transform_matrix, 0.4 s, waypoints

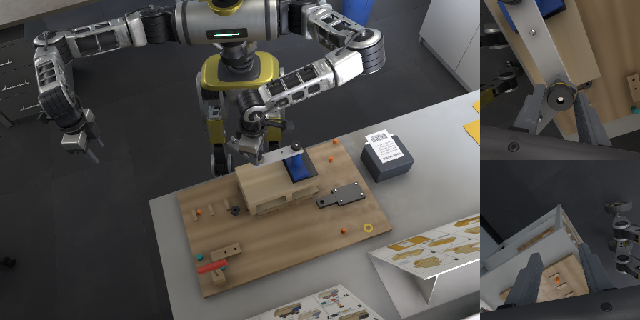R 431 -366 303, 0 0 -100, -100 0 0, 44. L 420 77 247, 0 0 -100, 95 -30 0, 36. Base. Camera 980 135 1109, -53 -10 -84, -3 99 -10
right matrix: 0.004 -1.000 -0.002 0.431 -1.000 -0.004 0.000 -0.366 -0.001 0.002 -1.000 0.303; gripper: 0.044
left matrix: 0.298 0.954 -0.002 0.420 0.954 -0.298 -0.003 0.077 -0.004 -0.001 -1.000 0.247; gripper: 0.036
base: 0.000 0.000 0.000

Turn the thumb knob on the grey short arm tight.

right matrix: 0.004 -1.000 -0.002 0.431 -1.000 -0.004 0.000 -0.366 0.000 0.002 -1.000 0.303
left matrix: -0.025 1.000 0.005 0.420 1.000 0.025 -0.008 0.076 -0.008 0.004 -1.000 0.247; gripper: 0.025
